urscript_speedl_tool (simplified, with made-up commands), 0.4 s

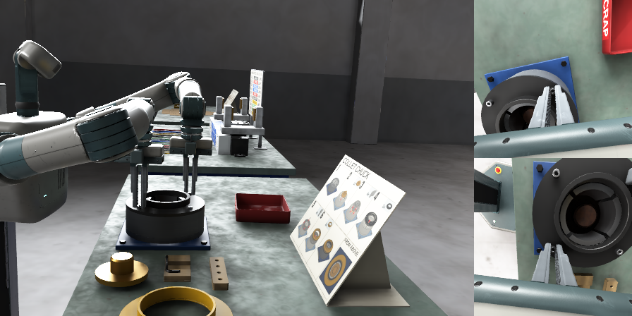R -255 402 1297, 0 100 0, 100 0 1, 11. L -128 402 1454, 0 100 -1, 100 0 5, 11. Base. Camera 520, 1 20 98, 100 -5 0

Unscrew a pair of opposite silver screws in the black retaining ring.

right: speedl(in_tool([0.000, -0.001, 0.000, 0.01, 0.01, -2.15]), a=5)
right: rq_move(255)
left: speedl(in_tool([-0.002, -0.001, 0.000, 0.00, 0.01, -2.14]), a=5)
left: rq_move(255)
set_base([0.000, 0.000, 0.000])
